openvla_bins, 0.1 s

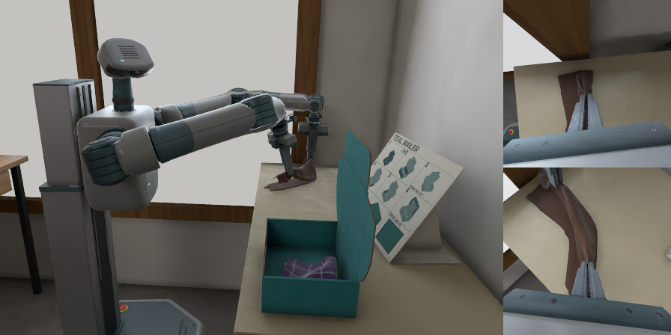R 153 13 1522, 25 86 44, 55 25 -80, 3. L 270 -47 1721, -1 87 49, 100 2 -2, 5. Base. Camera 1324, 1 -96 -29

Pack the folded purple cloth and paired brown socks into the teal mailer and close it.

124 136 130 130 124 127 1 122 136 131 128 125 127 9 128 128 128
